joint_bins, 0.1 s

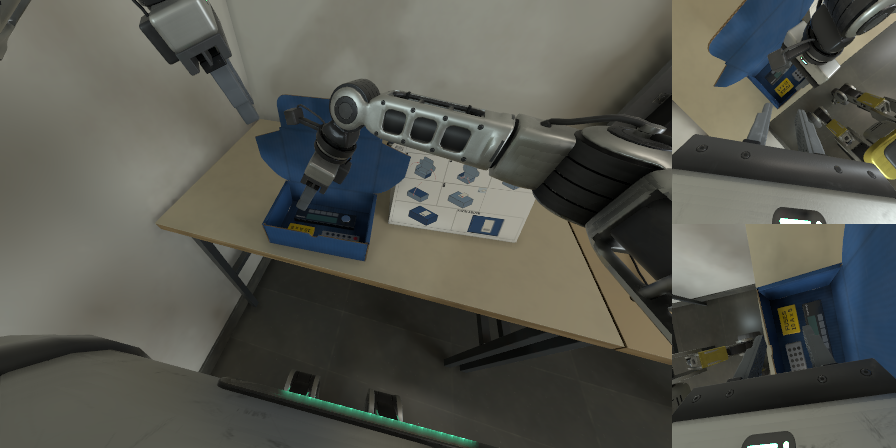R joints 83 2 -87 75 93 -68 -17, 441 146 956, -4 43 -90, 100 -3 -6, 52. L joints 92 55 -57 113 100 -105 3, 410 208 1148, 22 -20 -96, -83 -55 -7, 33. Torso joints 427. Base. Head 12 52. Camera 114 16 1293, 61 13 -78, 20 -98 0

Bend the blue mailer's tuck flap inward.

132 140 133 141 131 125 130 120 131 121 121 111 127 128 105 76 129 128 128 128 128 128
